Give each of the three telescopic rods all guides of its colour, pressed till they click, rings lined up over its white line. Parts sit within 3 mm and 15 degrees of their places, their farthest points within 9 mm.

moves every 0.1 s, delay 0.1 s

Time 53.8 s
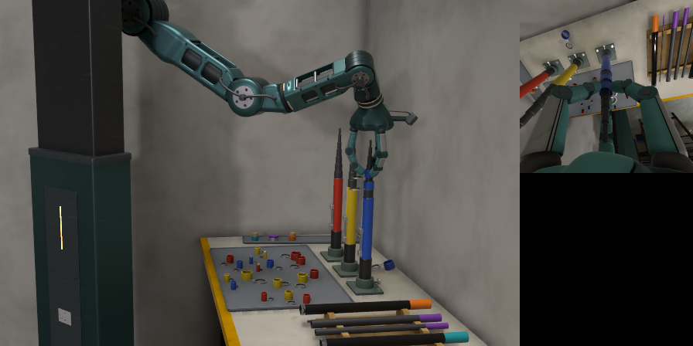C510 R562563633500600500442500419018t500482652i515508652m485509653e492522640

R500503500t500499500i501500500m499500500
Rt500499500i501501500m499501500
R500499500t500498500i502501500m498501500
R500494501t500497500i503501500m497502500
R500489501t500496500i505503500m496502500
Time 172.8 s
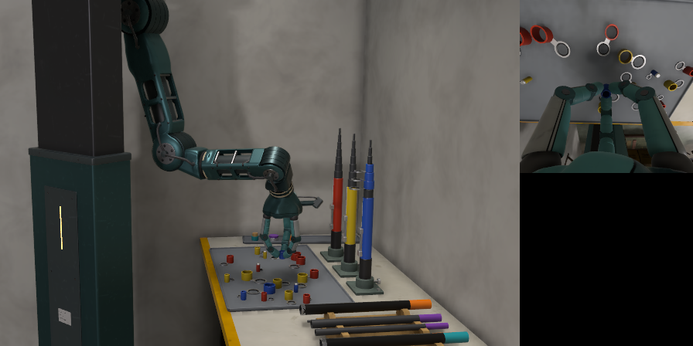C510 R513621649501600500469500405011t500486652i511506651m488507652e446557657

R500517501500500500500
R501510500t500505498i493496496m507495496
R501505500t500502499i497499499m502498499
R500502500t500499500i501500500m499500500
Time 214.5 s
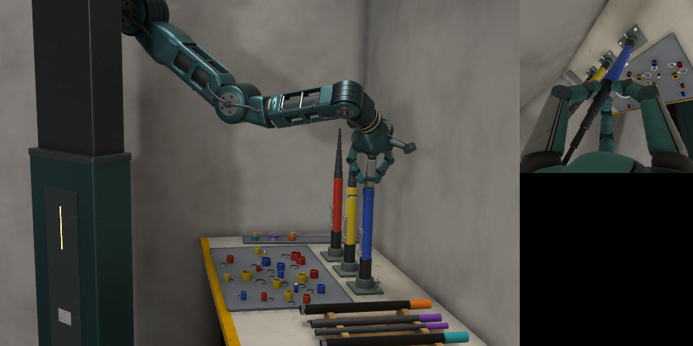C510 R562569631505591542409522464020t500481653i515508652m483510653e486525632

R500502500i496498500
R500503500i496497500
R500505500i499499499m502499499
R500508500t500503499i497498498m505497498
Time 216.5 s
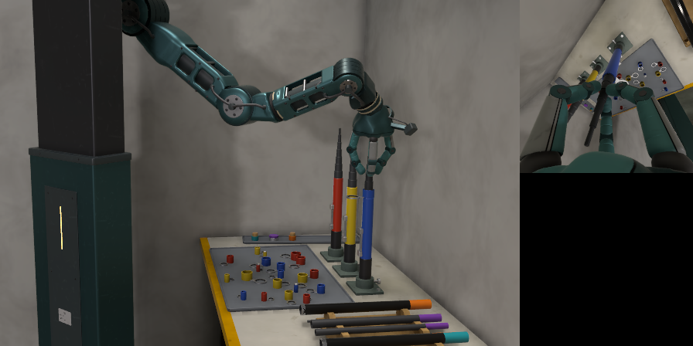C510 R562560632502598519409509459015t500481651i507504648m482511653e488527638

R489448512488498498500t500494500i503502499m495503500
R475470516494496495500t500496501i511506502m497502500
R461495521497494493500i515509505
R455520525498492493500t500499501i512507505
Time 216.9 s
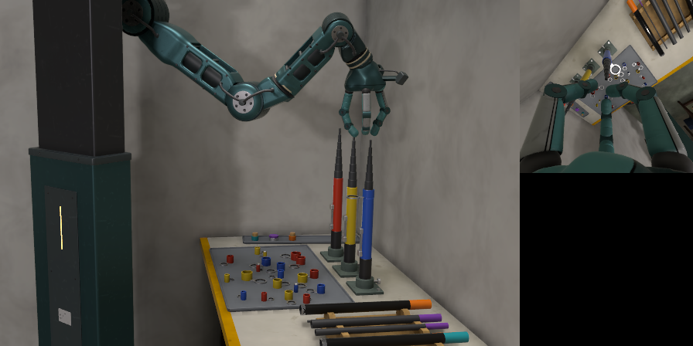C510 R557540636506600498411505456024t500475652i509505647m477513653e490527644

R456536527499492496500i507504503
R460546528499492499500i503502502
R464550527499493501500i502501501m501500499
R466552526500494502500
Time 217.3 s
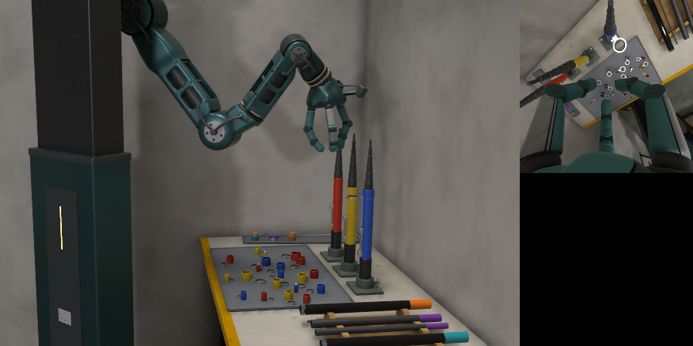C510 R539553647514599497417510445034t500474653i521512652m477513653e472545652

R467553525501495503500
R468553525501496504500
R468554525500496504500
R469555525500496504500
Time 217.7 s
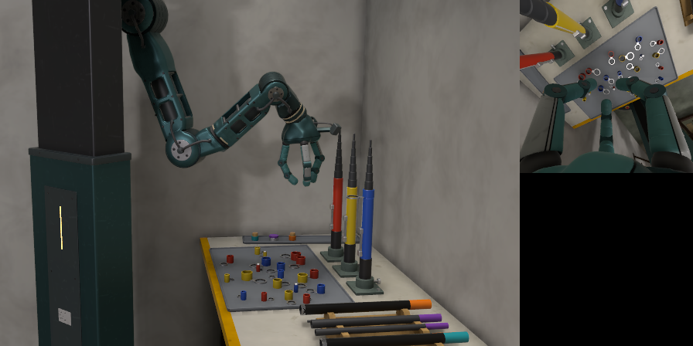C510 R524576658510599498421507439034t500474653i522513652m478513652e450556660

R470555524501496505500
R471555522501497505500
R474553520501498504500
R478548516501498503500
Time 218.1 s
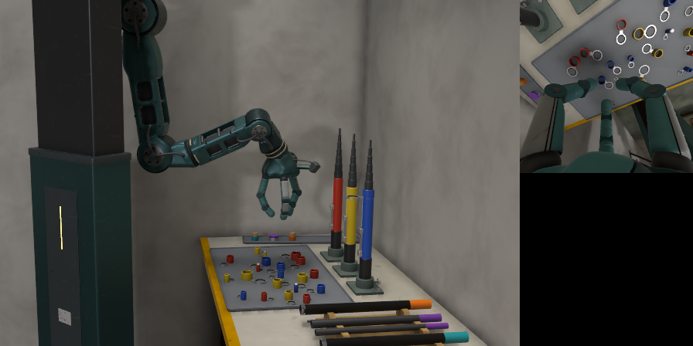C510 R511601669503600499424502435034t500474653i522513652m478513652e432560664

R484541512
R491531507
R497520502
R500511500501500500500
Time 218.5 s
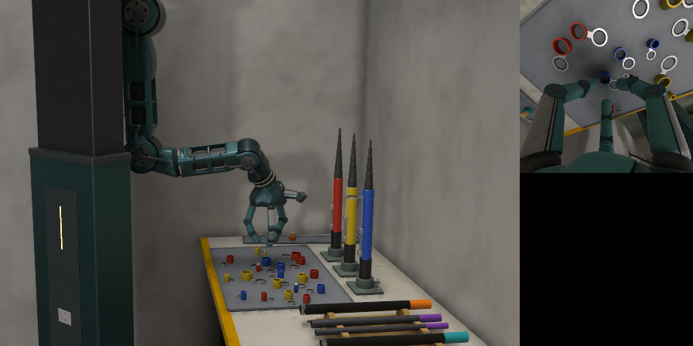C510 R503619674500600499425500433035t500474653i522513652m478513652e424560665

R500505500
hold
hold
R500500500
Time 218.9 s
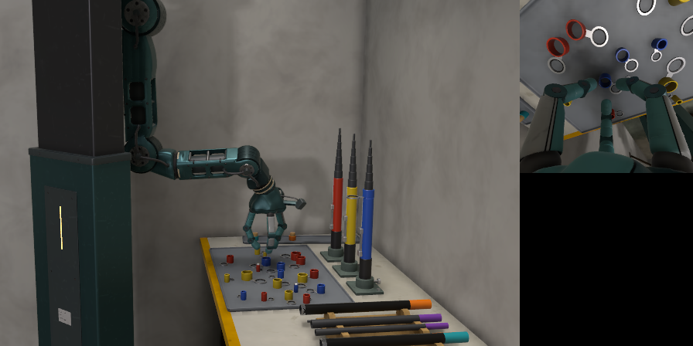C510 R503622674500600500426500433035t500474653i522513652m478513652e424560665

hold
R500501500
R501504500
R500508500
R500513500
R500517500t500503500i498499500m502499500
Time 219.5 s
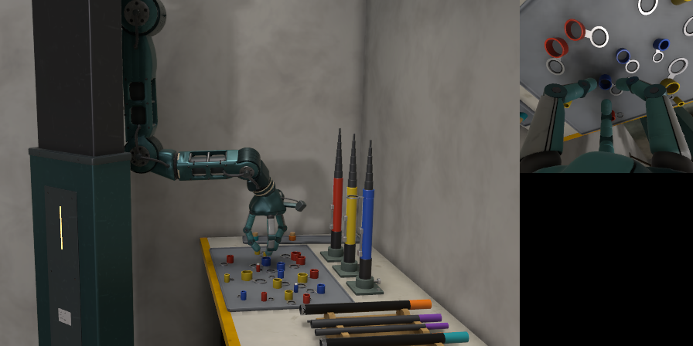C510 R503624674500600500425500433035t500474653i522513652m478513652e424560665

R500515501500501500500t500505500i496498500m504498500
R500510501t500505500
R500505500t500504500i496498500m504498500
Rt500501500i499499500m501500500
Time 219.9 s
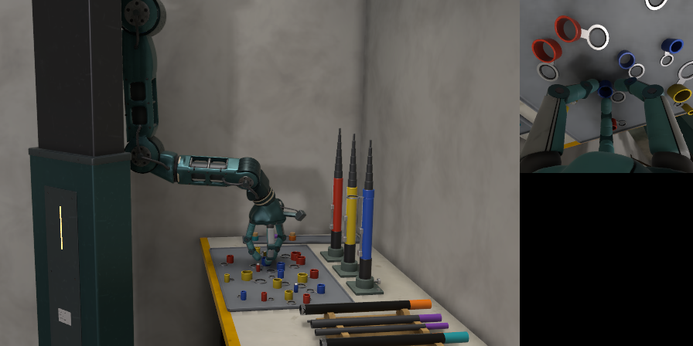C510 R503630675500600500425500434028t500479653i519511652m480511652e425560665

Rt500505498i495497498m505497498
R500500500t500508497i491495496m509495496
R500499500t500504498i496497498m504497498
R500494500t500503498i496498498m504498498
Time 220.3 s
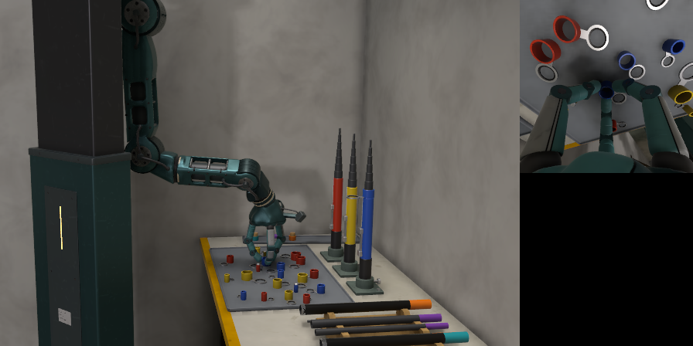C510 R503630675500600500425500434021t500482652i516509651m483510651e425560665

R501485499t500504499i495497498m505497498
R504471497t500505498i494497497m506497497
R510459493500501500500
R518449487500503501500t500505498i493496497m507496497
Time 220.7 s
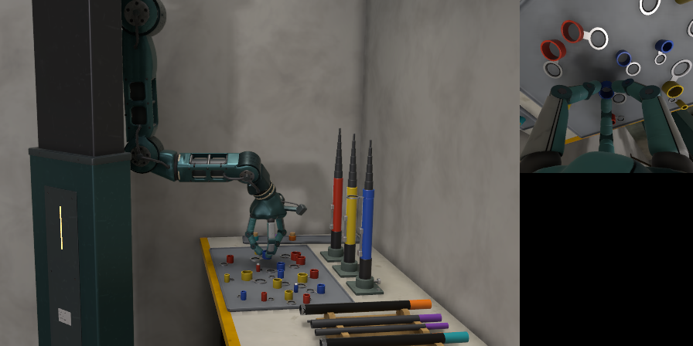C510 R504623674500600500425500434020t500482652i516509651m483510651e425560665

R525444482500504501500t500506498i492496497m508495497
R529443478500504501500t500507497i491495496m509495496
R530445476500504501500
R531445476500505501500
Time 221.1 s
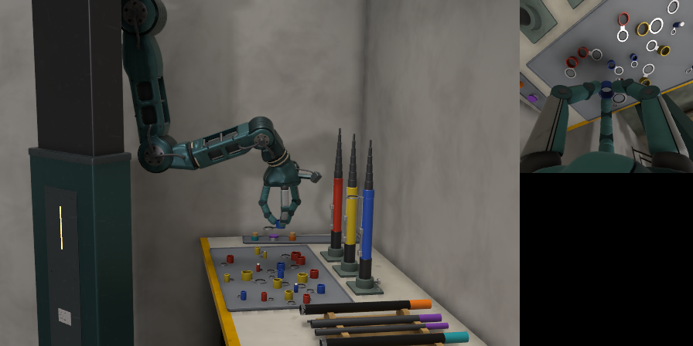C510 R514600667500600501422500438019t500482652i516509651m484509651e437559663

R530445476500505500500
R531445476500504500500
R531447476500504501500
R532447475500505501500
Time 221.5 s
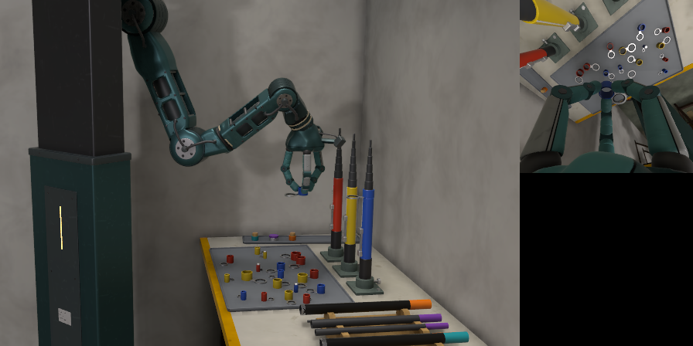C510 R527576656500600501418500443019t500483652i516509651m484509651e458553658

R533447475500505500500
R534448475500505500500
R535451475499506500500
R537455476499506500500
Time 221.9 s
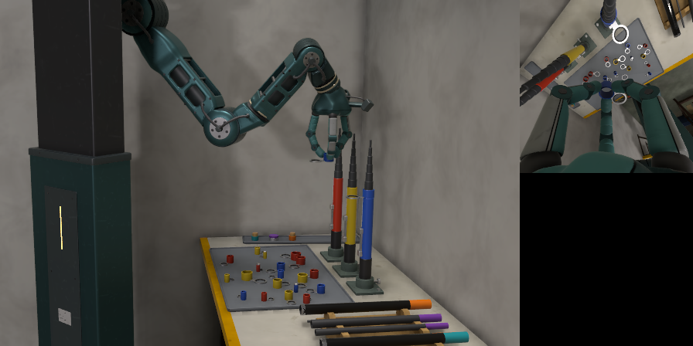C510 R542553645499600501414500450019t500483652i516509651m484509651e479539649

R537462478499505499500
R534476481499504499500
R529489484499504499500
R517501491
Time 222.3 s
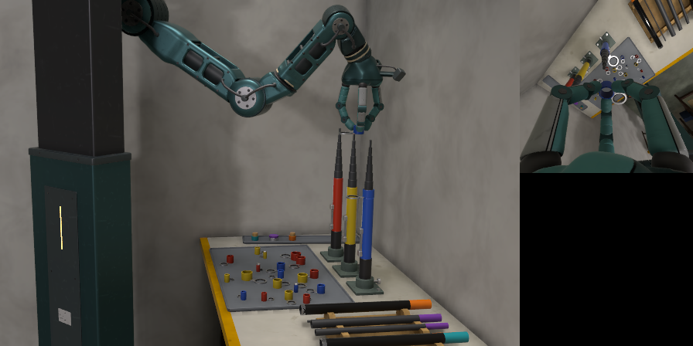C510 R557537635499600500410499457019t500483652i516509651m484509651e494521643

R507507496
R501507499
R500504500
R500502501500500499500
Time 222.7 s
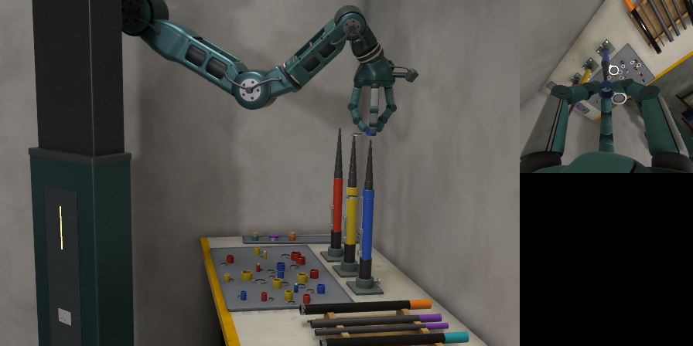C510 R562538633499600500409499459019t500483652i516509651m484509651e495518642

hold
hold
R499500500
hold
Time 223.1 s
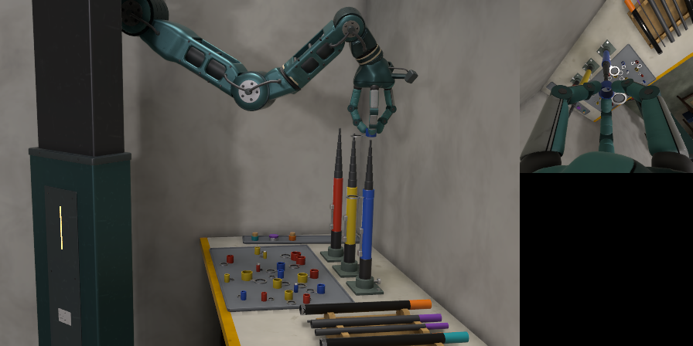C510 R562538633500600500409500459019t500483652i516509651m484509651e495519642

R500500500t500506497i493496496m508496496
R500504501t500504498i495497497m506497497
R500509501t500503499i496498498m504498498
R500517501t500502499i497499499m503498499
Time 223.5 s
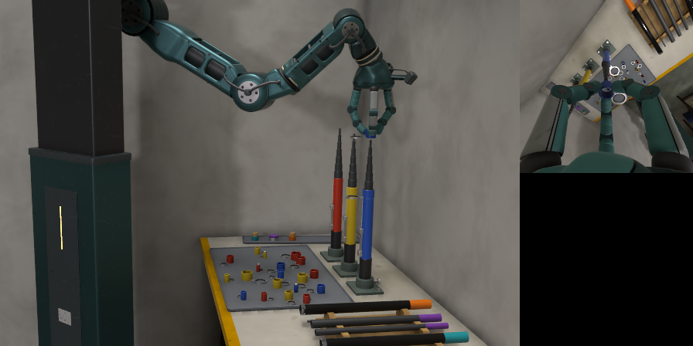C510 R562540633500600500409500459020t500482652i516509651m484509651e495519642

R500525500m503498499
R500532500t500502499i498499499m502499499
R500535500
R500532500503500500500t500501500i499499500
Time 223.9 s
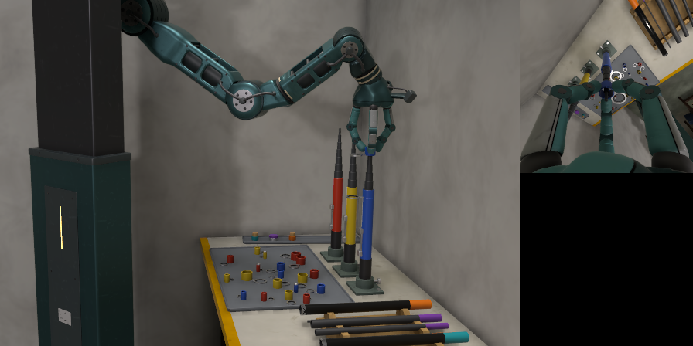C510 R562551633500600500409500459021t500482652i516509651m483510652e491524643

R500525499507500499500
R499516497512500498500m502499500
R499509496516500498500
R499505495518500498500
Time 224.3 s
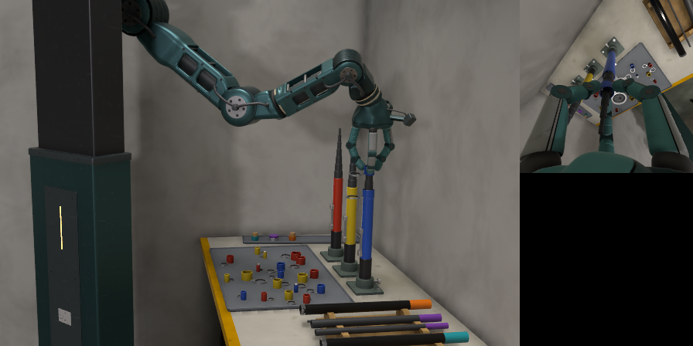C510 R562561633501599513409507459022t500481652i517510652m483510652e488528641

R499505496518500498500
R500507497516501498500
R500509498512501499500
R500511499506500499500
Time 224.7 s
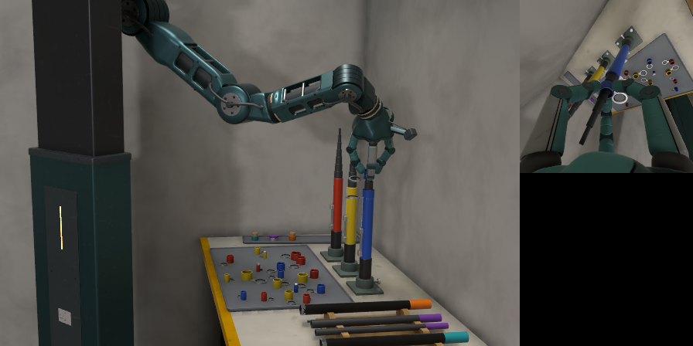C510 R562564632504593538409519463022t500481652i516509652m483510652e486526634

R500512499
R499512500
R500509500i499500500m501499499
R500507500t500501500
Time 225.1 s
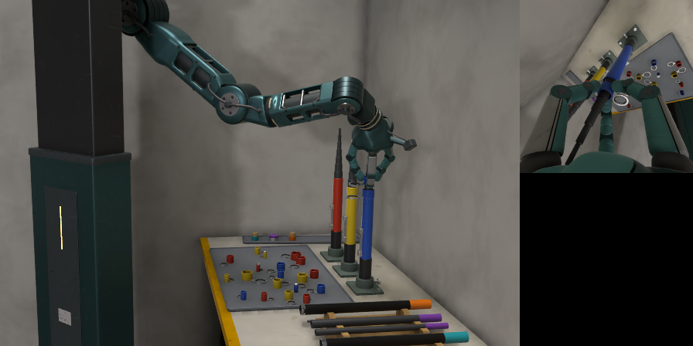C510 R562568632504591541409521463022t500481653i516509652m483510652e486526633

R500505500501500500500t500499500i501500500m499500500
R500502501502500500500i502501500
R500498501t500498500i502501500m498501500
R500497501501500500500t500497500i503502500m498501500
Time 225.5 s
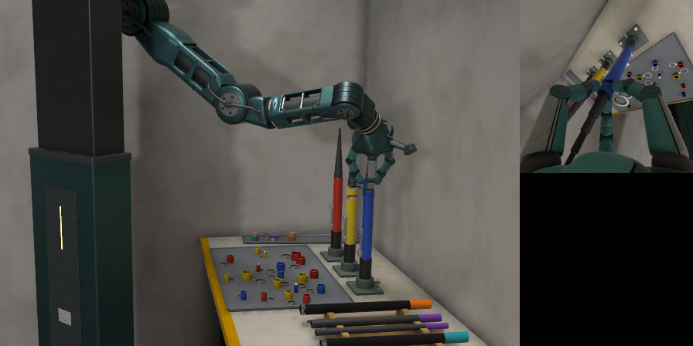C510 R562570632504591542409521464024t500479653i517510652m482511652e486526633

R500496501501500500500t500494500i505503500m495503500
R500492501501500500500m496502500
R500489500
R499490498
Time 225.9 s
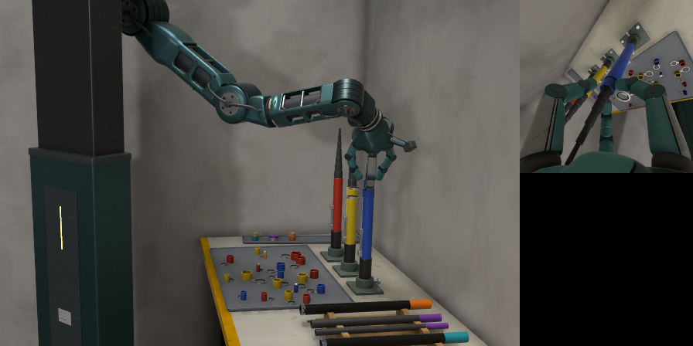C510 R562567633504590543409522464035t500474653i522513652m477513652e486525632

R499493497t500504500i498499501m503499500
R500496498499500500500t500506500i497498501m504498500
R500497499i496498500m504498500
Rt500506500i495497500m504497500
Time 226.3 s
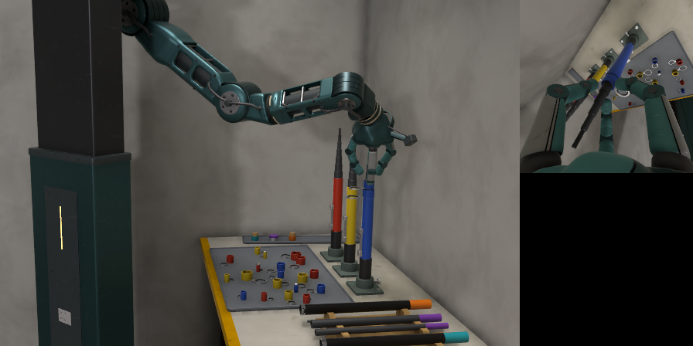C510 R562564631504590542409521464030t500478653i521512653m479512652e486525632

Rt500506500i495497500m504497500
R500500500t500506500i495497500m504497500
Rt500506500i495497500m505497500
Rt500500499i495497500m505497500
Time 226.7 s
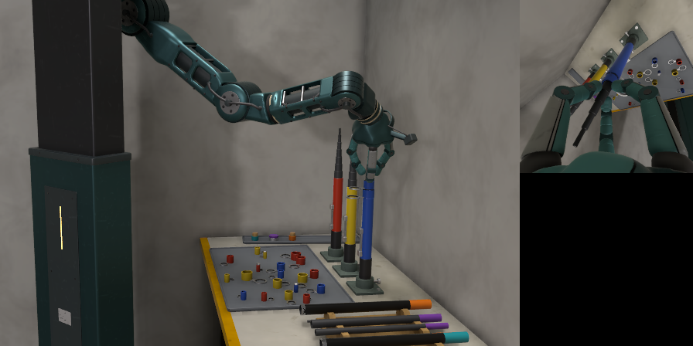C510 R562564631504590542409521464018t500483653i515509653m484509653e486525632

Ri495497500m501500500
Ri495497499
R500501500i495497499
R500503500t500504499i497498498m506497498
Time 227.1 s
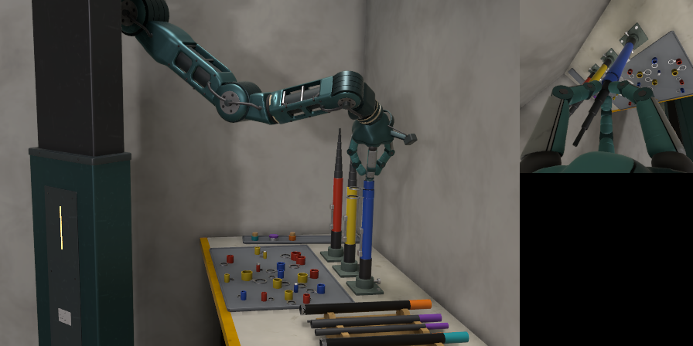C510 R562564631504591542409521464015t500482652i511506653m485509653e486525632

R500504500i497498498m507496497
R500505501
R500508501
R500512501i499500500
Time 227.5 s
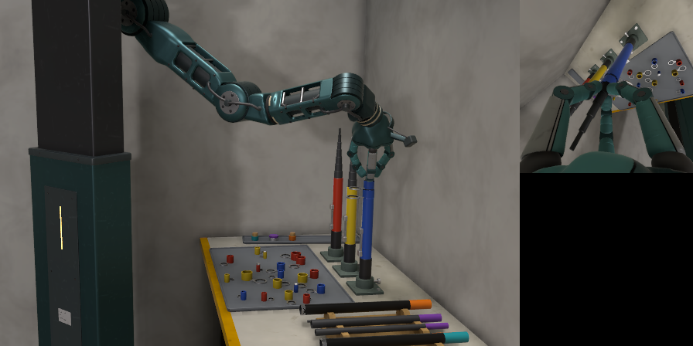C510 R562565631505590542409521464012t500483653i508505651m485509653e486525632

R500514501t500504498
R500517502i503502502m506495497
R500520504m505495497
R500521505i504502504
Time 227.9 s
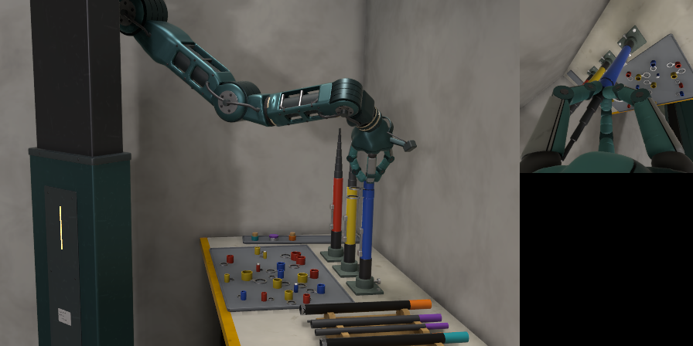C510 R562568630506590543409523464007t500484652i502501646m485509653e486524631

R500521506
hold
hold
R501503509497499503500t500504499i505503505m509495497
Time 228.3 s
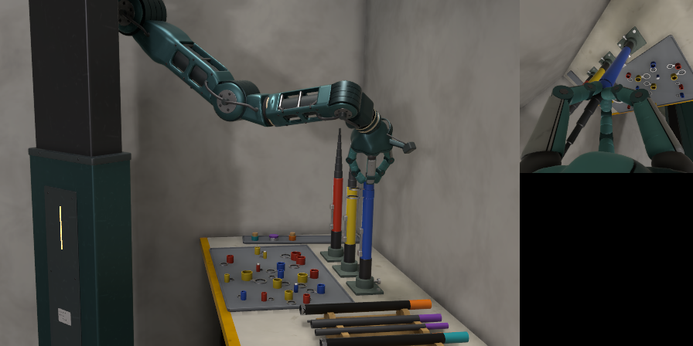C510 R562569629506590543410523464006t500484652i500500645m484509653e486524631

R501488509493499503500t500505498i504502504m510494496
R502474511485500503500t500502499i507504504m506497497
R501460511477500502500t500497500i511507503m499501499
R500443510474500502500t500493500i513507501m495503499
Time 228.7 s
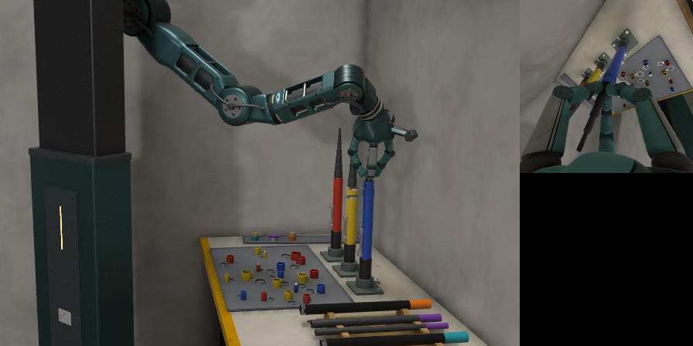C510 R563562632502596528409513461011t500485651i509505651m485509653e486526635

R496438509476499502500t500492501i511507501
R479457513484492500500
R460486518493485499500
R451517520498482499500i501501500
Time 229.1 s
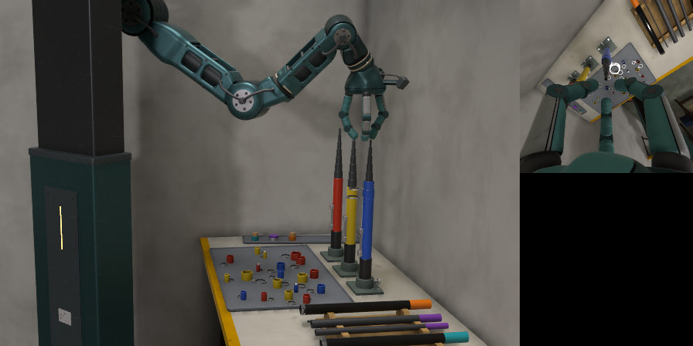C510 R556542636502600499412501452029t500477652i520512652m480511652e491524643

R451538523500481499500
R457551524500481500500
R464558524500482501500
R469561523501483501500
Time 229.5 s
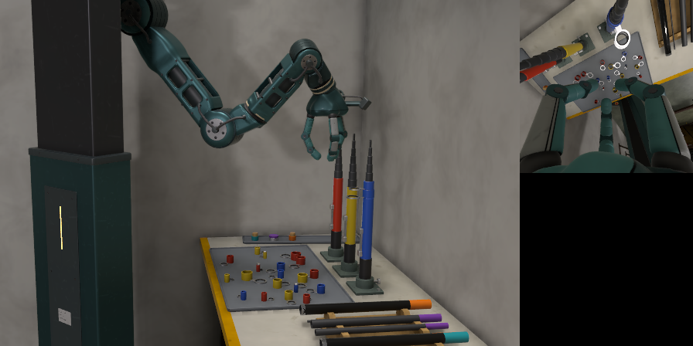C510 R537559646504600498429502430030t500477652i521512652m480512652e476542649

R471562522501483502500
R472562522500483502500
R473562522500484501500
R474562521501486501500
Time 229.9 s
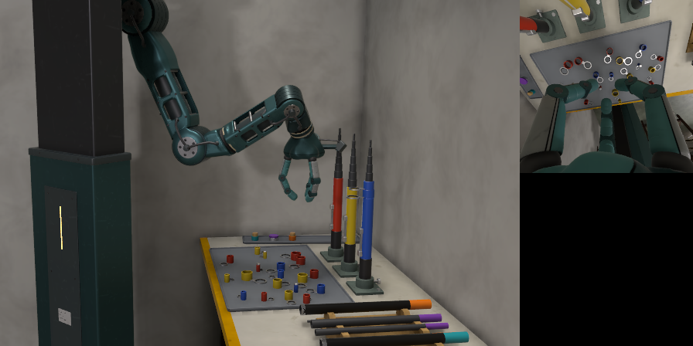C510 R524586655502600499449500414030t500477652i521512652m480512652e457553656

R476562519501487501500
R480557516500489501500
R485549512500492501500
R491536506500495500500
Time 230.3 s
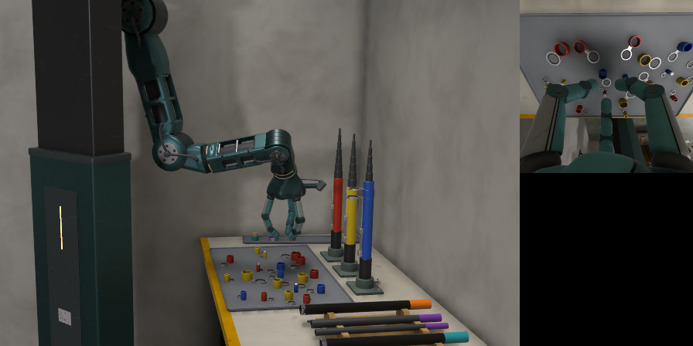C510 R514612663500600500466500406030t500477652i521512652m480512652e444558661

R495524503500498500500
R499513501
R500506500
R501502499
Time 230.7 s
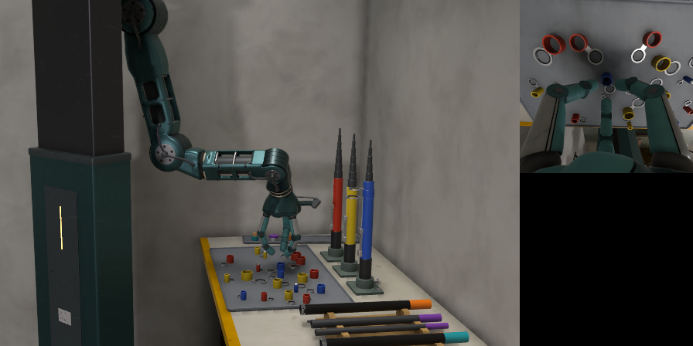C510 R512622665500600500469500405030t500477652i521512652m480512652e443558661

hold
hold
hold
R500503501
R500508501
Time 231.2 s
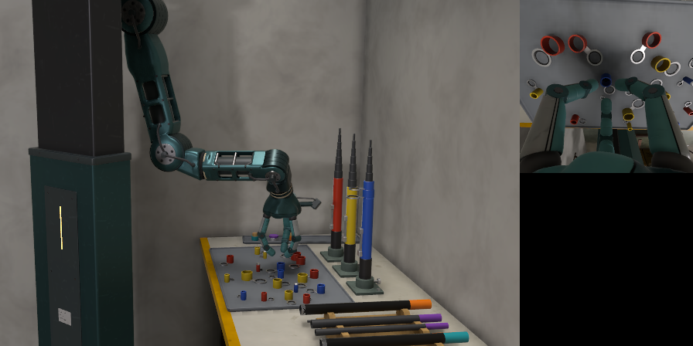C510 R513622664500600500468500405030t500477652i521512652m480512652e443558661

R500514500
R500518500t500502500i498499500m502499500
R500516500t500505500i496498500m504498500
R500510500
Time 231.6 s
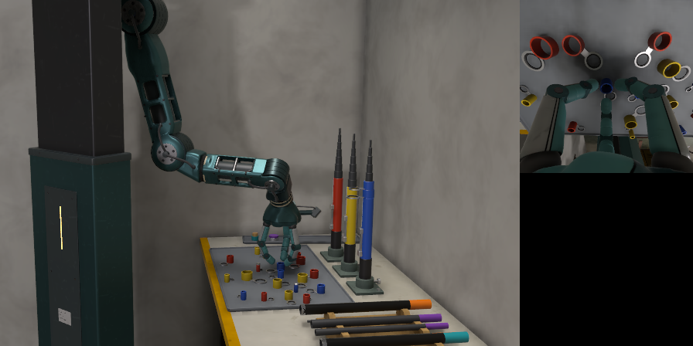C510 R513628664500600500468500405029t500478652i520512652m480511652e444558661

R500504500t500504500i496498500m504498500
Rt500502499i498499499m502499499
R500500500t500505498i494496497m506496497
Rt500501500i499500500m501499500
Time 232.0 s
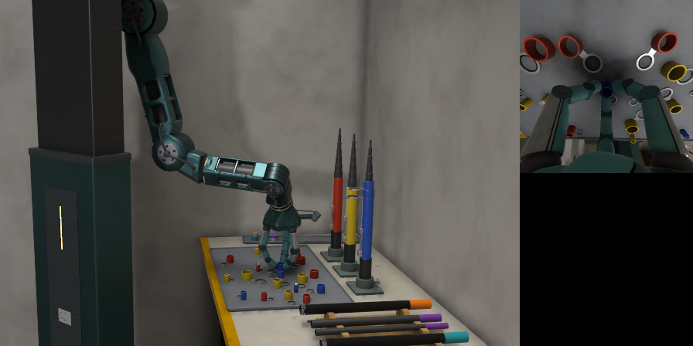C510 R513630664500600500468500405020t500482652i516509652m484509652e444558661

R500499500t500503499i496498499m504497499
R500493500t500506498i492496497m508495497
R500484499500501500500t500508497i490494495m510494495
R504468497500502499500
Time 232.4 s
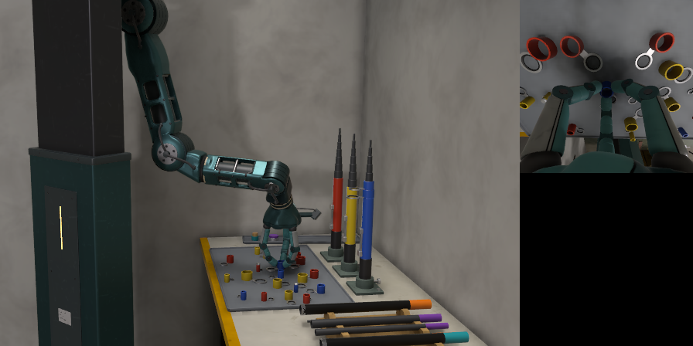C510 R513628664500600500468500405017t500484652i515509652m485508652e444558661

R509454493501503499500t500507497
R515444487502505498500
R521438482502507498500
R524437480502509498500
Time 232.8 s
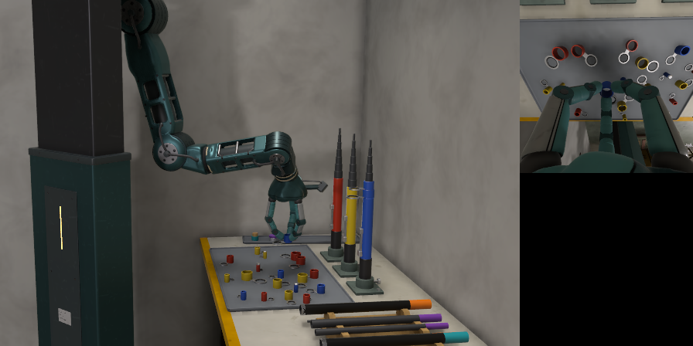C510 R518607660503600502462503407016t500484652i515508651m485508652e445558660

R525436479502509497500
R526437479502509497500
R527438479501509498500
R528440479501508500500
